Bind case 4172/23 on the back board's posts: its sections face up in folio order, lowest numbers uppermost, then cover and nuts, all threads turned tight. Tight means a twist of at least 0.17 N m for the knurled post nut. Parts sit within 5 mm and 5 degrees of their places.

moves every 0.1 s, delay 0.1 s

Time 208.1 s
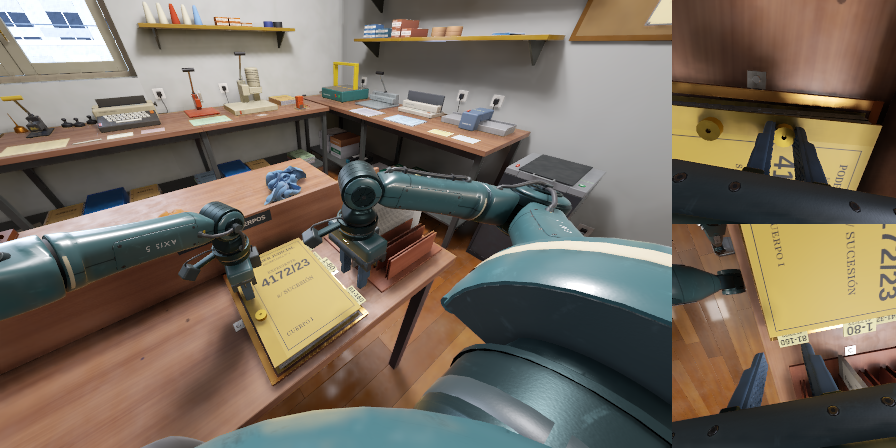C538 R509600329500600500439500579040e584559331 L448621334500600500468500595021e416543270 E465538

L500500500499557500500
L500500500499556501500
L500500500499556501500
L500500500499556501500
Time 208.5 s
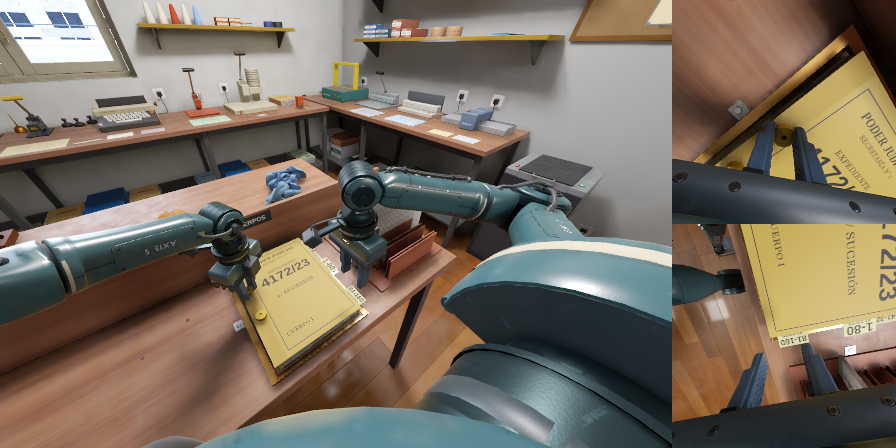C538 R509600329500600500439500579040e584559331 L448621334500600500547500589021e416544269 E465538

L500500500499556501500
L500500500499557501500
L500500500499556501500
L500500500499556501500
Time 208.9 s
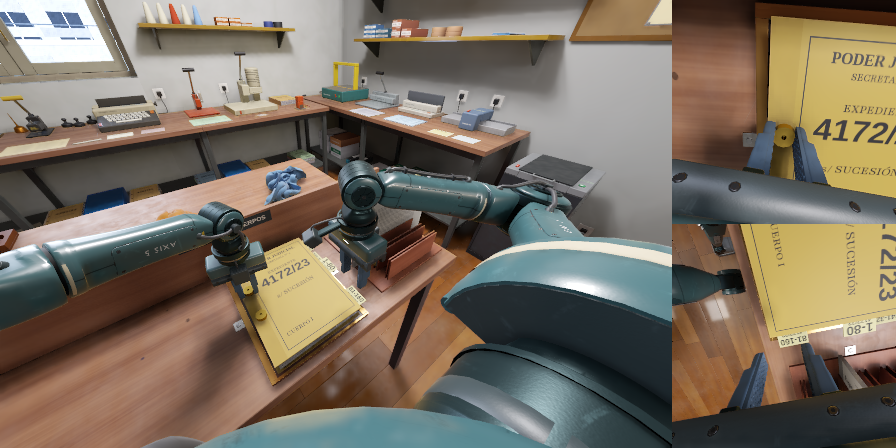C538 R509600329500600500439500579040e584559331 L448621334501600500596499526021e415546269 E465538

L500500500499555501500
L500500500500556501500
L500500500500557501500
L500500500500556501500
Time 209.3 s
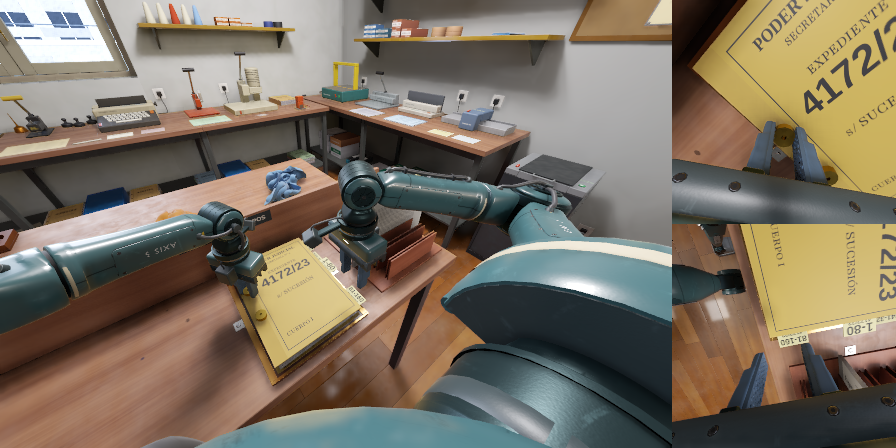C538 R509600329500600500439500579040e584559331 L448621334501600500586499449021e415547269 E465538

L500500500500556501500
L500500500500556502500
L500500500500557502500
L500500500500556501500
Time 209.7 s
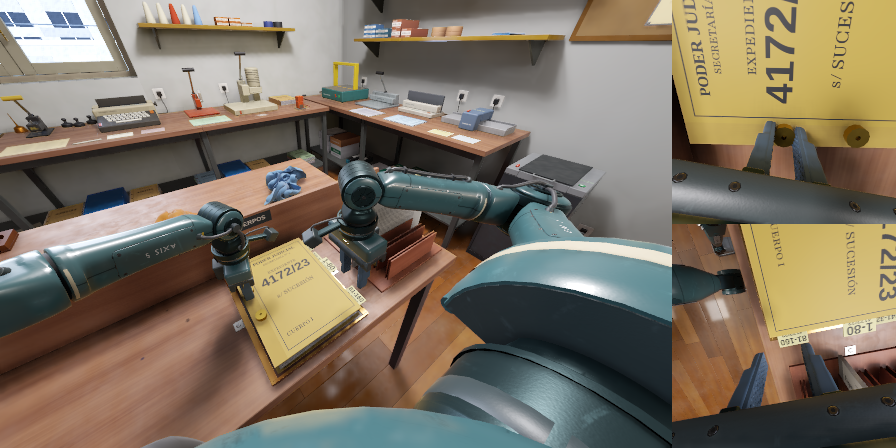C538 R509600329500600500439500579040e584559331 L448621333501600500523499403021e415548269 E465538

L500500500500557501500
L499500500500554501500
L500500500500542501500
L500500500500528501500
